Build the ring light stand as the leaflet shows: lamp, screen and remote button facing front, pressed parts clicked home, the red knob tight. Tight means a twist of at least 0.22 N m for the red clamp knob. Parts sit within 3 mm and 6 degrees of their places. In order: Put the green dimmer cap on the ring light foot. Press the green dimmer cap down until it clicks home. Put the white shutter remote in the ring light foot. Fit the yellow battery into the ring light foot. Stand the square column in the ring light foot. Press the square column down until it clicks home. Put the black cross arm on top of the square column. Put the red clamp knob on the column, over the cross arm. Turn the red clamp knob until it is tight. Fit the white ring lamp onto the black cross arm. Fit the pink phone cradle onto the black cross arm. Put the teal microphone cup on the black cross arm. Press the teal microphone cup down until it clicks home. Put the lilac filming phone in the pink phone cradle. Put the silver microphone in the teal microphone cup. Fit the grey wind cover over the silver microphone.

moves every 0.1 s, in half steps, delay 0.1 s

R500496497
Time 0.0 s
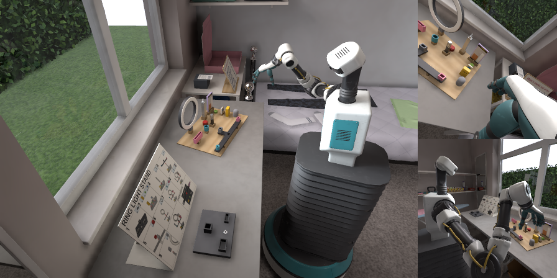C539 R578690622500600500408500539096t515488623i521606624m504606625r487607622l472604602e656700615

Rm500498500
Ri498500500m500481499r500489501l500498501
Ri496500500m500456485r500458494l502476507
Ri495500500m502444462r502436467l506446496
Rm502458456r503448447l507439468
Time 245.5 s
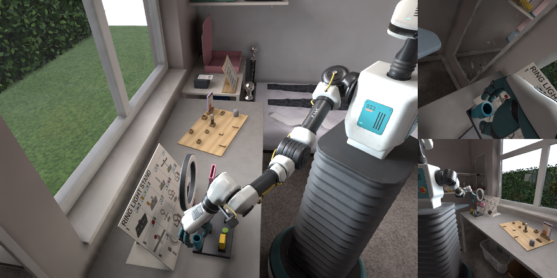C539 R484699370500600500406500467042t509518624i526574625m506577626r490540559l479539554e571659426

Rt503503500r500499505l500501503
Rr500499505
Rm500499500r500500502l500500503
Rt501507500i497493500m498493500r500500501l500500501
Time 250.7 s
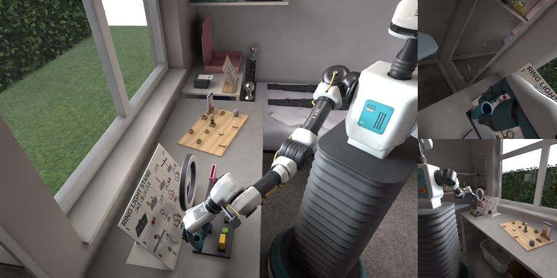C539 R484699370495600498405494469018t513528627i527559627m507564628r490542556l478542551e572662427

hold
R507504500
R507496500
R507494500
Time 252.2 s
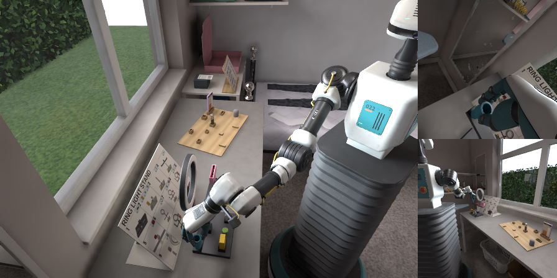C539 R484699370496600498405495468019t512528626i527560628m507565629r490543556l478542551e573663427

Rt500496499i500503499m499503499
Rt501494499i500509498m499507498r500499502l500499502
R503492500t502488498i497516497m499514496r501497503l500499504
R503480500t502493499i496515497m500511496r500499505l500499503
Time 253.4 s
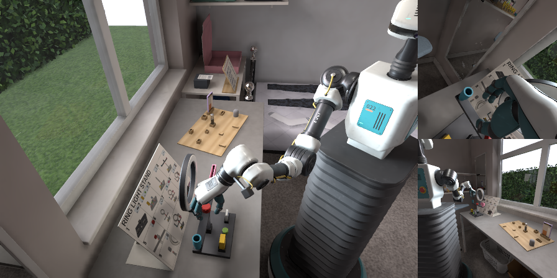C539 R496682385495600498404495474040t515519624i524574625m506574625r490540566l479539559e579671429

R546494600501510498500
R538500604502510497500
R527504606502508497500
R512508607503508500500
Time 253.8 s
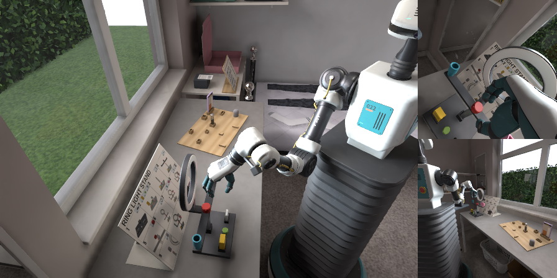C539 R504681406496600499402496481040t515519624i524574625m506574625r490540566l479539559e585683439

R498510609503510500500
R484512607501510498500
R472512603501508498500
R463514599501508498500
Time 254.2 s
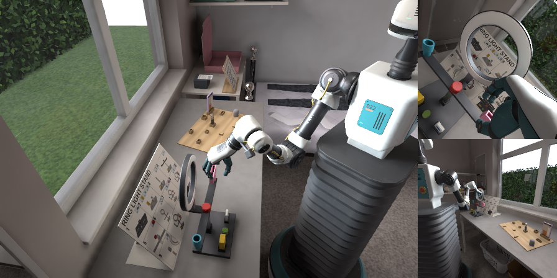C539 R502684430496600500401496487040t515519624i524574625m506574625r490540566l479539559e580690459

R457514594500508500500
R450514593500510500500
R447514590500510500500
R446514589500510500500
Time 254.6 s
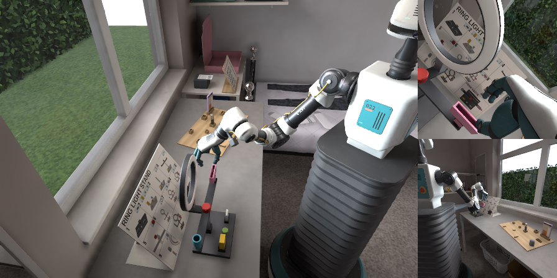C539 R492688451497600500400497494040t515519624i524574625m506574625r490540566l479539559e571688488

R444514588500508500500
R442514587500508500500
R444516588500510500500
R446516589500510500500
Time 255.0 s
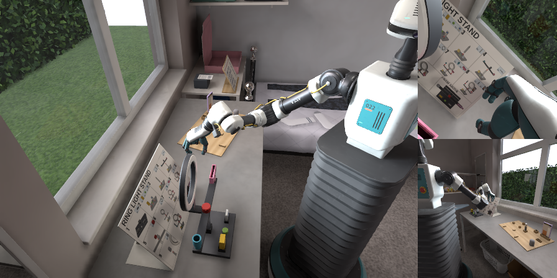C539 R479692470498600501400498500040t515519624i524574625m506574625r490540566l479539559e566676512

R447516590500508500500
R452516591500508500500
R455516596500510500500
R460516600500510500500
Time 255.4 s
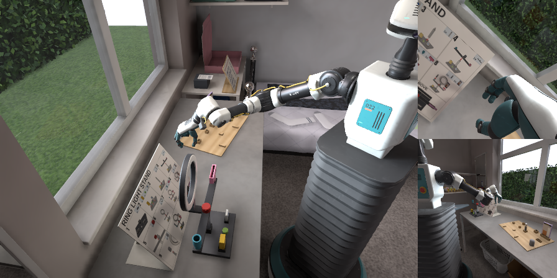C539 R467697493499600500400499508040t515519624i524574625m506574625r490540566l479539559e563662527

R466516599502508501500
R472516601502508501500
R476516601500510500500
R480514599500510500500
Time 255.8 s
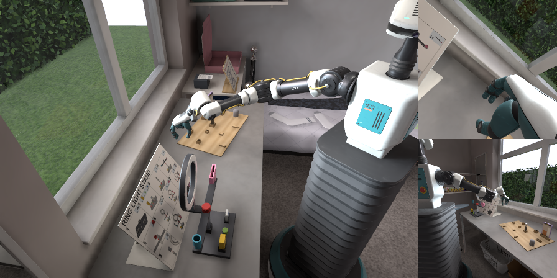C539 R460701512500600500401500513040t515519624i524574625m506574625r490540566l479539559e563656532

R485516595500508500500
R489514583500508500500
R494510567
R497508549502504501500
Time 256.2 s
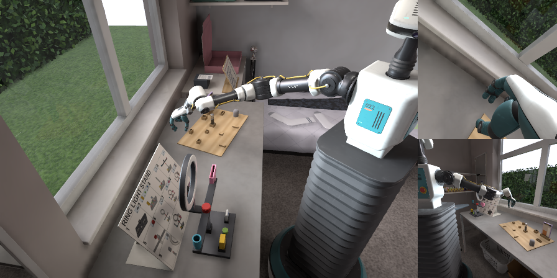C539 R456705533500600499402500519040t515519624i524574625m506574625r490540566l479539559e562652533

R499504536502504501500
R502502518
hold
hold
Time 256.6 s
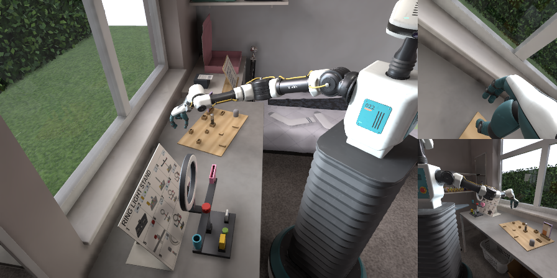C539 R455706539500600500402500521040t515519624i524574625m506574625r490540566l479539559e561653532

R504494498
hold
B498498498
B494494494
B490490490
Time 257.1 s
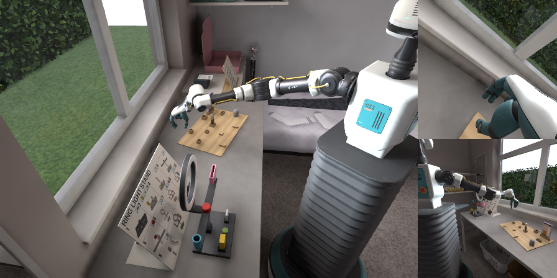C539 R455706539500600500402500521040t515519624i524574625m506574625r490540566l479539559e561653532

B486486486
B482482482
B479479479
B477476476
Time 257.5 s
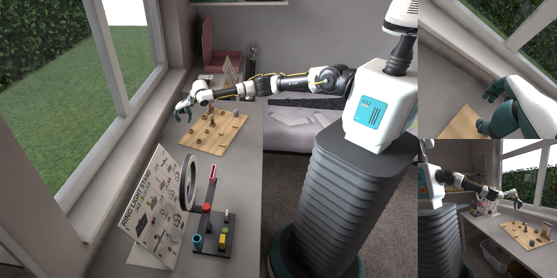C539 R460706555500600500403500525040t515519624i524574625m506574625r490540566l479539559e565653544

B475474474
B473474473
B472473472
B473473472
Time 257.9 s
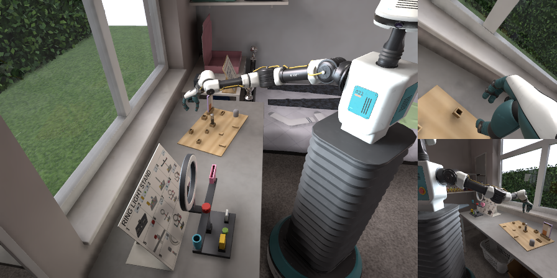C539 R470707585500600500406500533040t515519624i524574625m506574625r490540566l479539559e575653566

B474474473
B476476475
B478478477
B480480480
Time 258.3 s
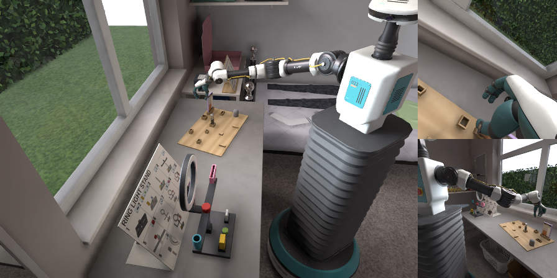C539 R484706616500600500409500540040t515519624i524574625m506574625r490540566l479539559e586653588

B484484484
B488488488
B492491491
hold
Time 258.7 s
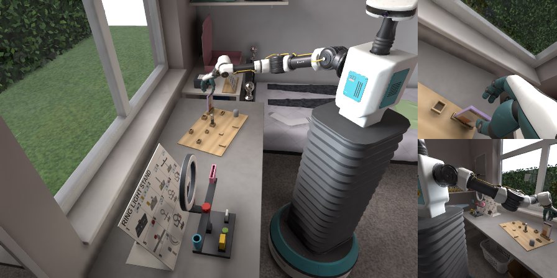C539 R494706635500600500411500545040t515519624i524574625m506574625r490540566l479539559e594653601

hold
hold
hold
hold
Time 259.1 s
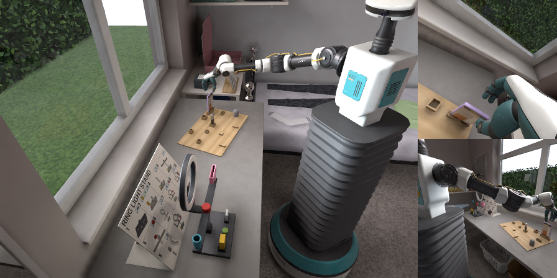C539 R495706637500600500411500546040t515519624i524574625m506574625r490540566l479539559e595653603

hold
hold
hold
hold
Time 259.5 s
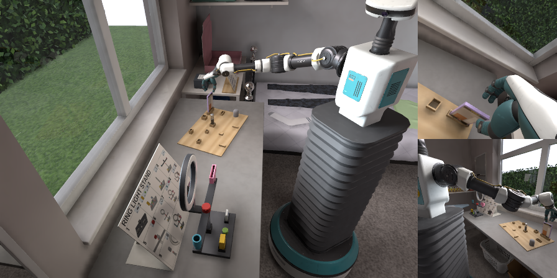C539 R495706637500600500411500546040t515519624i524574625m506574625r490540566l479539559e595653603

R501506491t500504500i500496500m500495500
R500520490500498500500
R500528493i500496500
R501528496t500504500i499499500
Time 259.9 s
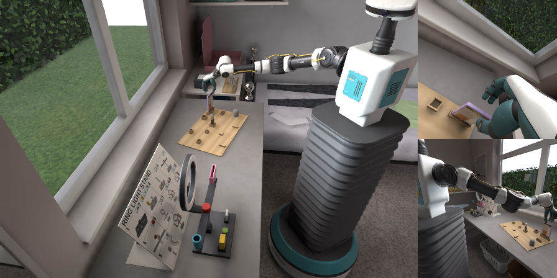C539 R494710636500600500411500545033t515522624i524571625m506570625r490540566l479539559e594656600

R502524497t501517496i499492498m500492497r500501498l500500498
R505516496t500505499i499498500m500497499r500500499l501500500
R505506496t501515496i499492499m500492498r500500498l500500498
Rt499491502i500504501m500505502r500500501l500500501
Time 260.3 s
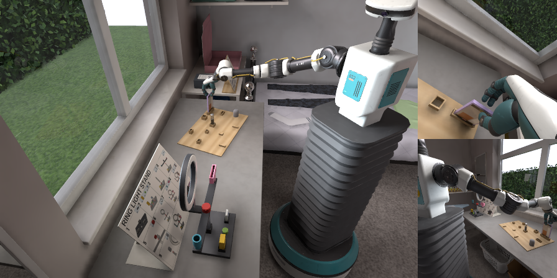C539 R494715636500600500411500545017t516533622i523566624m506564623r490540565l479539558e593658598

hold
Ri501505501
hold
hold
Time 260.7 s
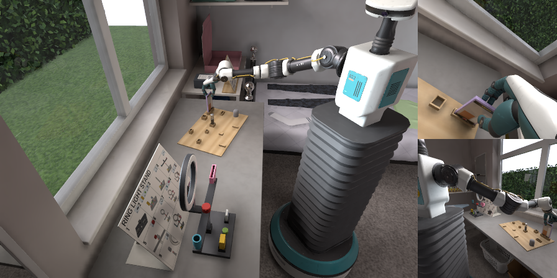C539 R494715636500600500411500545028t515526624i523569625m506569625r490540566l478539559e593659597

hold
R505494496
hold
hold
hold
